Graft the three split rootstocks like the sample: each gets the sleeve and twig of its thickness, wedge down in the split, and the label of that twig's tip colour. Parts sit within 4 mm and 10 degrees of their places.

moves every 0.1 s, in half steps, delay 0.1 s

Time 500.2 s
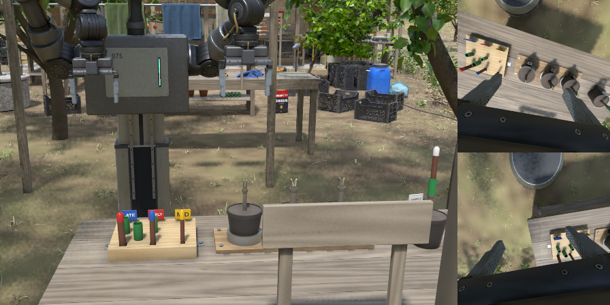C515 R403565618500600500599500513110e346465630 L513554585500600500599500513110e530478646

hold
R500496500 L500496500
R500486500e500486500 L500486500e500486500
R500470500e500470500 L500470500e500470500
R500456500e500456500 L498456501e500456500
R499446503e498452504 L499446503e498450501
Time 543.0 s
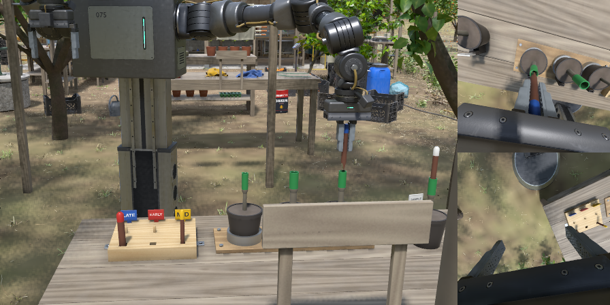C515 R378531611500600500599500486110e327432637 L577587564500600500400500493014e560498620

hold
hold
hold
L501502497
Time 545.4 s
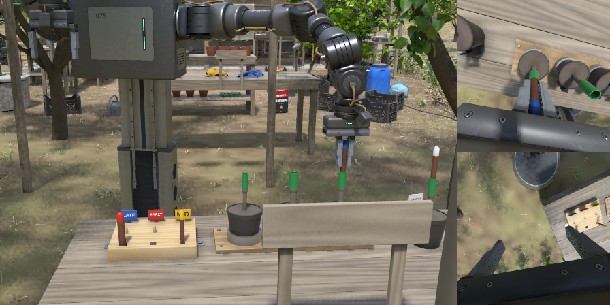C515 R378531611500600500599500486110e327432638 L577597564500600500400500493014e560505618

hold
L500502500500500500519
hold
hold
hold
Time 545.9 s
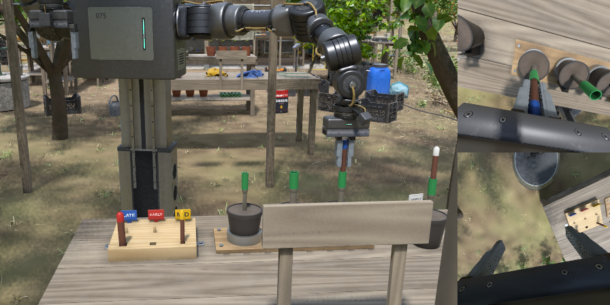C515 R378531611500600500599500486110e327432638 L577598564500600500400500493029e560505618

hold
hold
hold
hold
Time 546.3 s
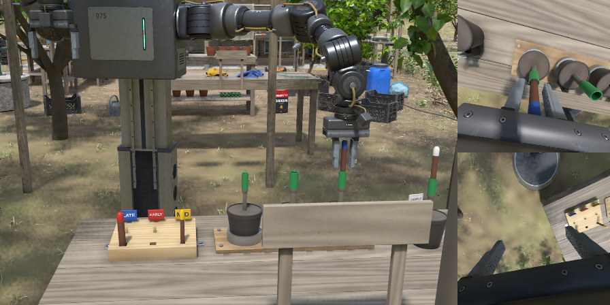C515 R378531611500600500599500486110e327432638 L577598564500600500400500493033e560505618

hold
hold
hold
hold
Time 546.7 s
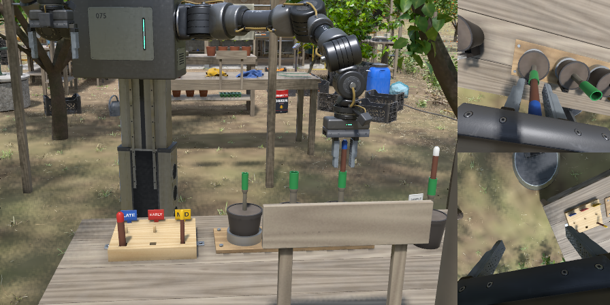C515 R378531611500600500599500486110e327432638 L577598564500600500400500493033e560505618

hold
hold
hold
hold
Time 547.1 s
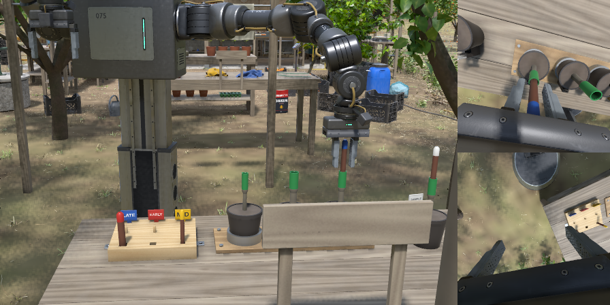C515 R378531611500600500599500486110e327432638 L577598564500600500400500493033e560505618

L501494477
L496490452
L464492437500492500500
L429500439502482499500
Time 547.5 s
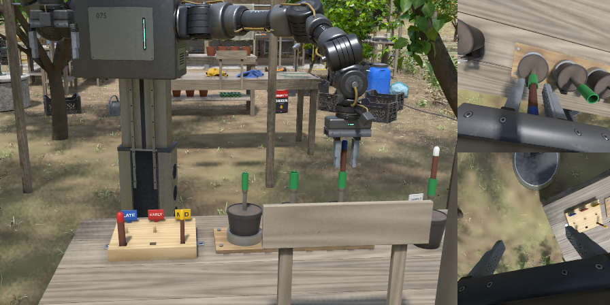C515 R378531611500600500599500486110e327432638 L577596558500600500400500492033e554505611

L401504454500472500500
L389508472499466498503
L386510486499464498500
L384512490500462500500
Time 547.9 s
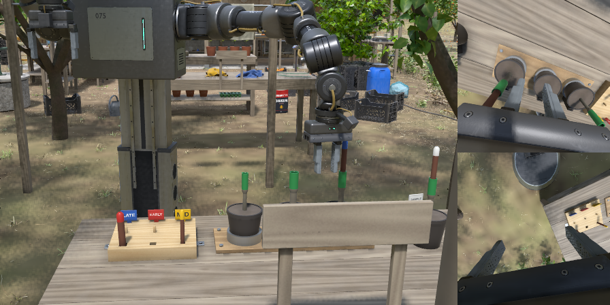C515 R378532611500600500599500486110e327432638 L557598550501600500404501473033e550506606

L384514490498462501500
L380516488498462501500
L381516489500462500500e466510468
L382514491500462500500e458510461
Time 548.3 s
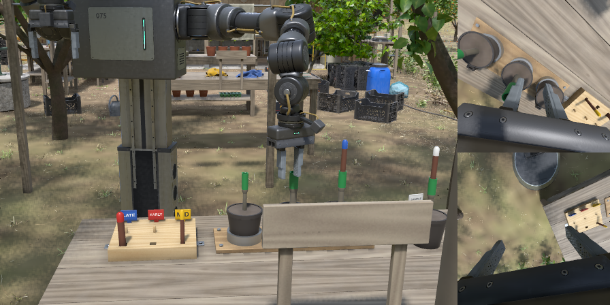C515 R378531611500600500599500486110e327432638 L534601548501600499414500449036e545509602

L382512491500462500500e452514462
L381514492500462500500e446516460
L380514490500462500500e438516455
L381514489500462500500e430506454
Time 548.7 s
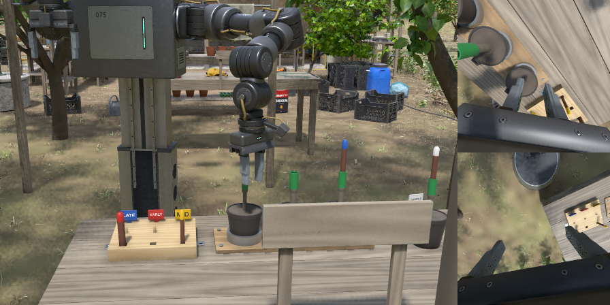C515 R378531611500600500599500486110e327432638 L510604546502600500430501428036e534512593

L384514490500462500500e426506456
Re501496497 L381512489498462501500e421508459
L382516494500462500500e415512461
L384512490499462498500e409506466
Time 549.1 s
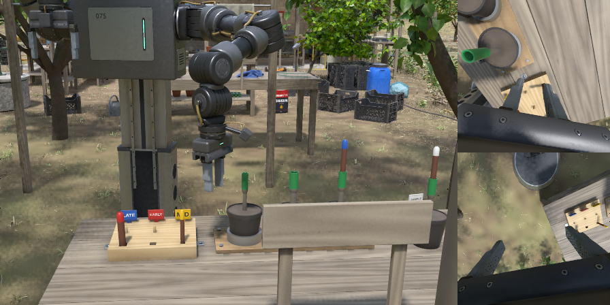C515 R378532611500600500599500486110e327432638 L489606544502600500449501414036e523513587

L385516491499462498500e401512466
L384514490500462500500
L382514491500462500500e392514477
L382516491500462500500e387512483
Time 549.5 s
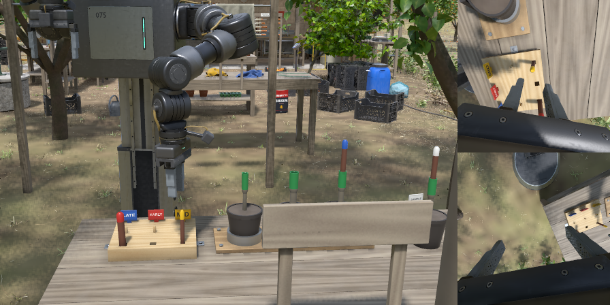C515 R378531611500600500599500486110e327432637 L466609542503600500473501404036e503515580

L382516491497462499500e383516488
L389520491497464499500
L411526493500472500500
L436528495500482500500
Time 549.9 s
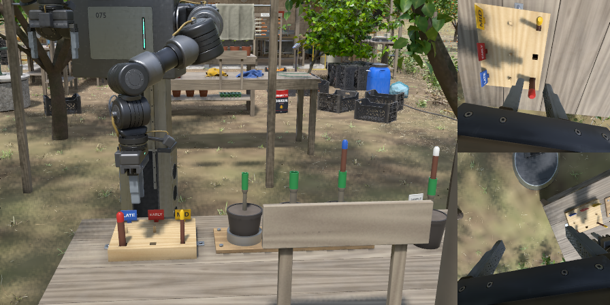C515 R378531611500600500599500486110e327432638 L440613540503600500501500400036e475520578

L466520497
hold
hold
hold
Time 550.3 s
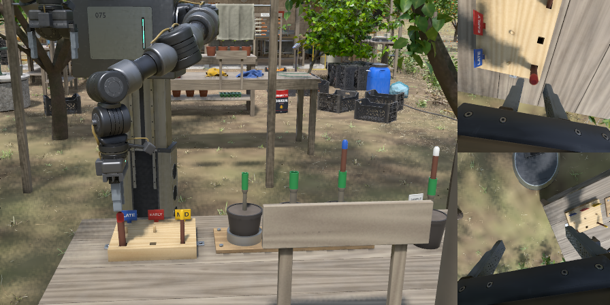C515 R378531611500600500599500486110e327432638 L434617539503600501507500400036e469523580

hold
L500526500
L501554502
L502580503
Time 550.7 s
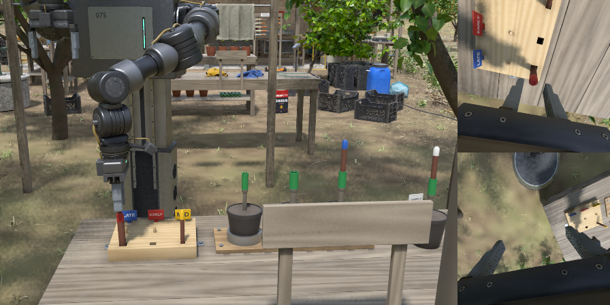C515 R378531611500600500599500486110e327432638 L434620539503600501507500400036e468526580

L502584499
L499574498
L497556499
L500530500
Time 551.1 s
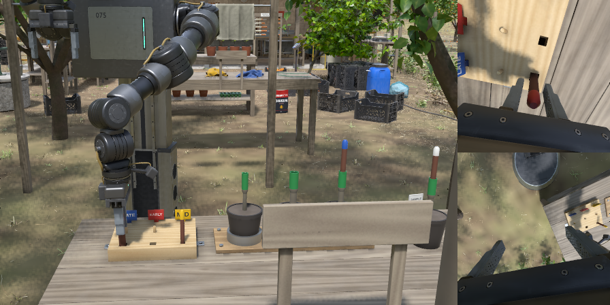C515 R378531611500600500599500486110e327432638 L434634539503600501507501400036e461535584

hold
L502500499
L500500500498500501479
hold
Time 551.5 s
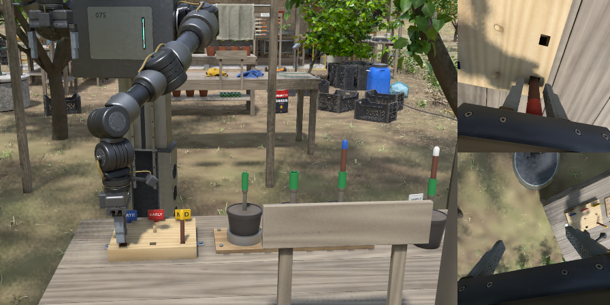C515 R378531611500600500599500486110e327432638 L434638539503600500507500400036e459538586

hold
hold
hold
L500500500500500500496
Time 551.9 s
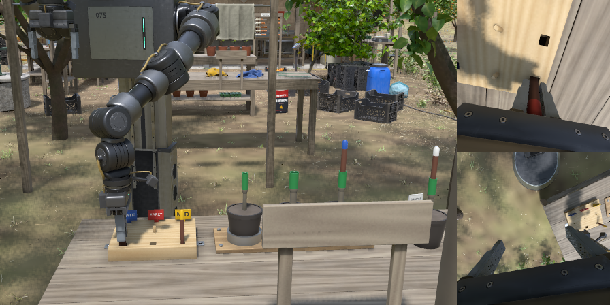C515 R378531611500600500599500486110e327432638 L434638539503600500507500400017e459538585

L500500500500500500496
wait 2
L500476500
L500448500
L502416499
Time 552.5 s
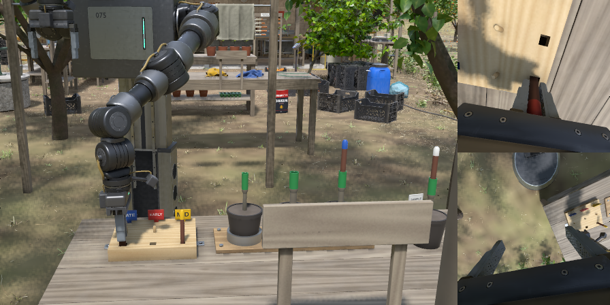C515 R378532611500600500599500486110e327432638 L434635539503600500507499400017e463534583

L505400504
L515388504e560416474
L529388507e566404479
L550396509e574404484
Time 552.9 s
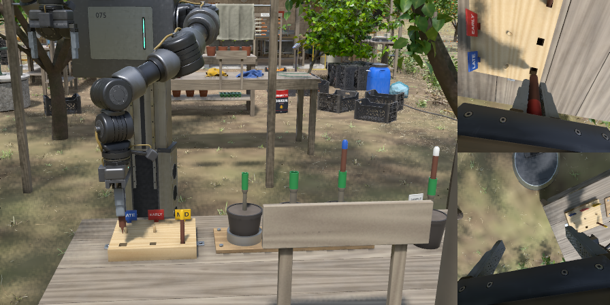C515 R378531611500600500599500486110e327432638 L435618539503600499507499400017e472524579

L569412516e586416492
L587428521e600434502
L600444522501500502500e609442510
L608460523e605446518
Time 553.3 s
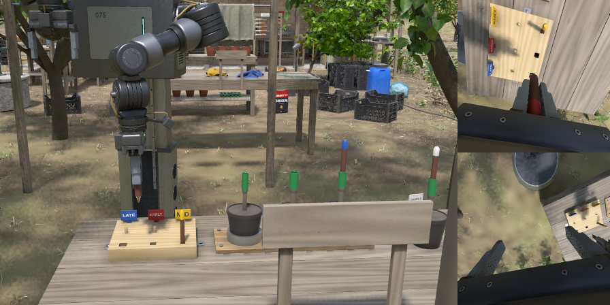C515 R378532611500600500599500486110e327432637 L450598543503600499507499400017e495504578

L612470523
L611474524503500501500
L612472523
L611474524
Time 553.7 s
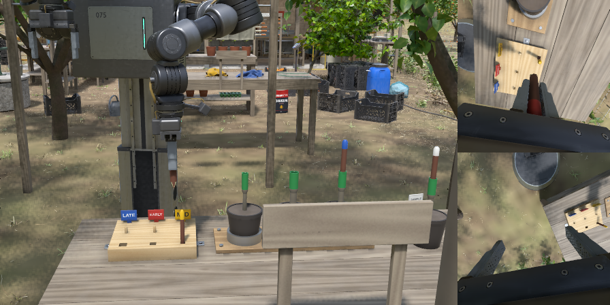C515 R378531611500600500599500486110e327432637 L472592547502600500507500400017e516497584

L611476524
L611476524e591480552
L611474524501500502500e582482553
L611474524e581482558
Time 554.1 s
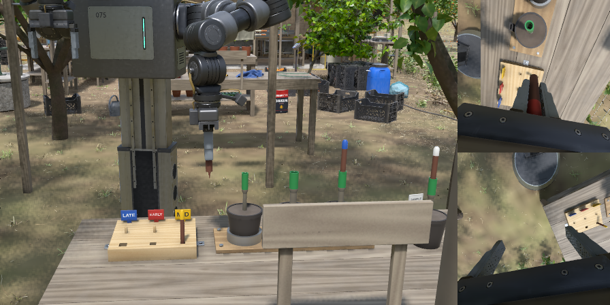C515 R378531611500600500599500486110e327432637 L494587552501600500506500400017e534494594

L612474523
L611474524
L610474522
L612478523500500500500
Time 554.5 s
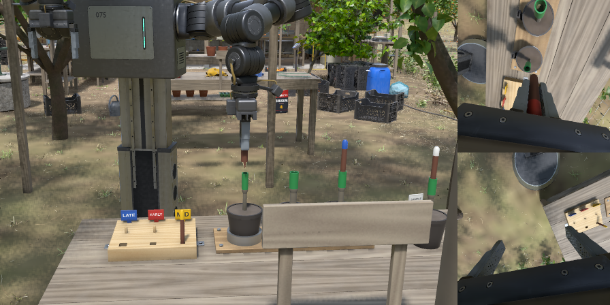C515 R378531611500600500599500486110e327432637 L517582556500600500506500400017e548492606

L611486524
L603504524
L593520519e532508539
L564534512e521516524
